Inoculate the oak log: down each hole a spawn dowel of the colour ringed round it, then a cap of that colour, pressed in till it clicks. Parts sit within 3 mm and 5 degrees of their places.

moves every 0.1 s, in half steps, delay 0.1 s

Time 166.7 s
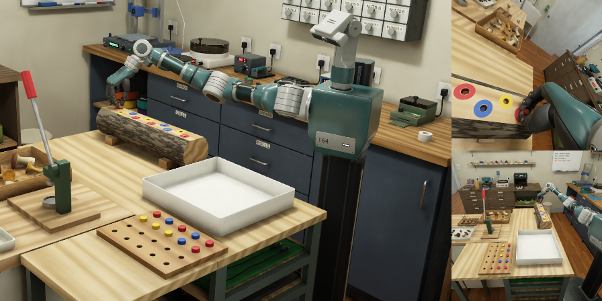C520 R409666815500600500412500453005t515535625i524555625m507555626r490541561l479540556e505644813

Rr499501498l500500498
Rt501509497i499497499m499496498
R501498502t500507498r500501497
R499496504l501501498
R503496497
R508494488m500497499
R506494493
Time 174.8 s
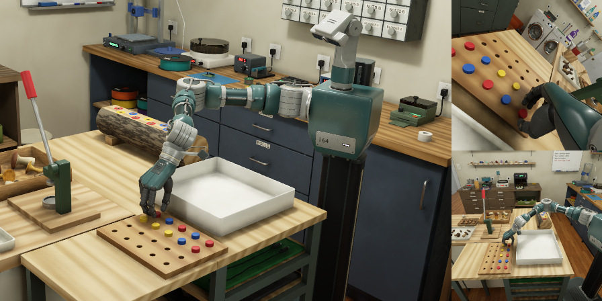C520 R467691642500600500438500422028t515526624i524570625m506569625r490540566l479539559e482634745

R504502501t500504500i500495500m500494500
R504500501t500504500i500495500m500495500
hold
Rt500501500i500497500m500499500
Rt500503499i500499500m500498499l500500499
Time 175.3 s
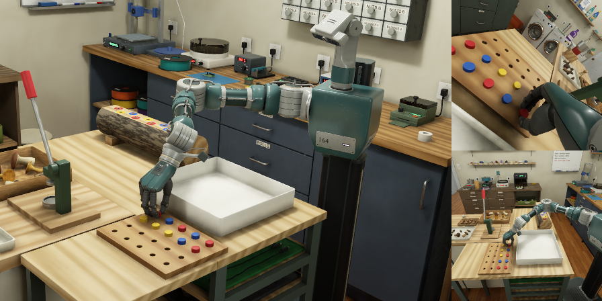C520 R467692642500600500438500422016t515530625i524561625m506562626r490540566l479539560e482635745

Rt500506498i500498499m500496498r500500497l500500498
Rl500500497
Rt500507498i499497499m500495498r500500497
Rr500500497l501500497
R504498501r500500497
R502490501l501501498
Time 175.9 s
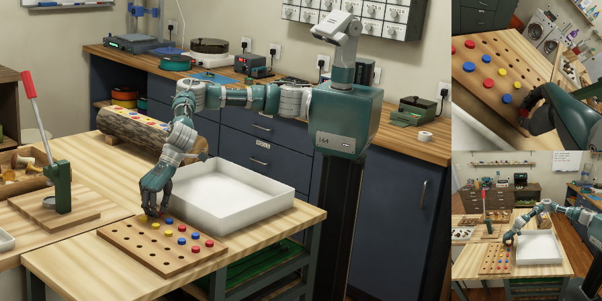C520 R467692642500600500438500422014t515531624i523560625m506561625r490540562l479539556e482635745

R502478501i500497499r500500497l500501498
R502460501
R505448506e501476504
R506438529500498500500r499501499l500501499
R507434560500496500500
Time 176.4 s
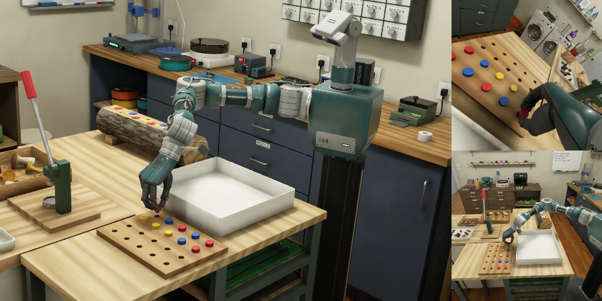C520 R467686643500600500438500422014t515531624i524560625m506561625r491540559l479540553e482632745

R510440588500496500500
R514450604500496500500r500501499l500501499
R514458610502494501500
R513464612
R513468612501494498500
